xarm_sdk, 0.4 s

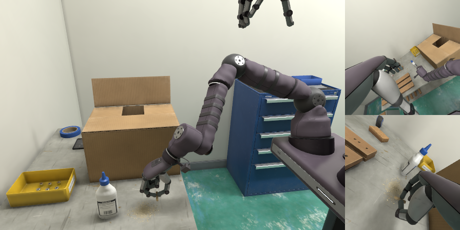R 722 -21 39, 0 0 -100, 100 -1 0, 0, tips 17 31 121, 17 48 123, 7 36 68, -10 35 59, -22 34 53. L 415 7 610, 0 0 -100, -100 0 0, 114, tips 15 24 137, 21 -109 141, 4 -109 141, -13 -110 136, -28 -111 118. Camera 753 611 612, -13 -92 -38, -99 14 0
right.set_servo_cartesian([721.5, -21.1, 39.1, -180.0, 0.0, 89.7])
right.set_gripper_position(0)
right.move_thumb(16.5, 30.7, 121.3)
right.move_index(17.4, 48.3, 122.9)
right.move_middle(7.2, 36.2, 68.2)
right.move_ring(-9.6, 35.5, 59.1)
right.move_little(-22.5, 34.5, 53.3)
left.set_servo_cartesian([414.6, 7.3, 609.7, 179.9, 0.0, -90.0])
left.set_gripper_position(850)
left.move_thumb(15.0, 24.4, 137.4)
left.move_index(21.1, -109.2, 140.6)
left.move_middle(4.0, -109.3, 140.5)
left.move_ring(-12.6, -110.0, 135.9)
left.move_little(-28.1, -111.1, 118.1)

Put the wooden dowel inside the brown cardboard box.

right.set_servo_cartesian([729.5, -42.4, 125.5, -177.2, -2.7, 75.8])
right.move_thumb(16.3, 31.7, 120.4)
right.move_index(18.0, 44.2, 120.1)
right.move_middle(7.1, 35.7, 68.4)
right.move_ring(-9.6, 35.5, 59.0)
right.move_little(-22.4, 34.2, 53.6)
left.set_servo_cartesian([414.6, 7.3, 609.7, 180.0, 0.0, -90.0])
